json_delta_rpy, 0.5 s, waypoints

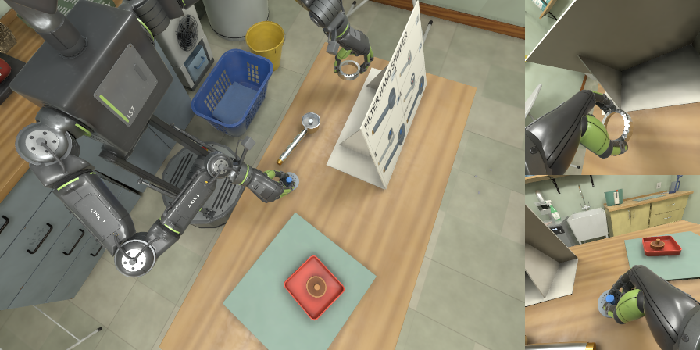R 550 -26 55, 40 58 -71, 83 -56 0, 5, tips 15 33 124, 16 61 125, 7 44 68, -10 40 60, -21 39 54. L 607 383 101, 0 -1 -100, -94 -35 0, 61, tips 16 -7 124, 24 -83 125, 6 -84 126, -10 -43 56, -22 -41 51. Base. Camera 630 -249 783, -21 27 -94, 92 38 -9

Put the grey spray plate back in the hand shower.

{"right": {"position": {"x": -15.4, "y": 91.7, "z": 35.6}, "rotation": {"roll": -0.1, "pitch": 0.2, "yaw": 11.8}, "grip": 0.00, "thumb": {"thumb_x": 0.2, "thumb_y": 3.8, "thumb_z": -0.6}, "index": {"index_x": 0.3, "index_y": -3.2, "index_z": -0.7}, "middle": {"middle_x": 0.0, "middle_y": -0.1, "middle_z": -1.2}, "ring": {"ring_x": -1.0, "ring_y": 1.3, "ring_z": -0.8}, "little": {"little_x": 0.3, "little_y": 0.9, "little_z": -1.0}}, "left": {"position": {"x": -0.4, "y": -0.5, "z": 0.6}, "grip": 0.49, "thumb": {"thumb_x": 2.9, "thumb_y": -39.1, "thumb_z": -8.0}, "index": {"index_x": -1.2, "index_y": 19.2, "index_z": -2.2}, "middle": {"middle_x": 0.4, "middle_y": 18.0, "middle_z": -3.5}, "ring": {"ring_x": -0.3, "ring_y": 0.6, "ring_z": 0.3}, "little": {"little_x": 0.7, "little_y": 0.8, "little_z": 0.7}}, "base": {"forward": -0.1, "left": -0.4, "turn_left": 0.0}}
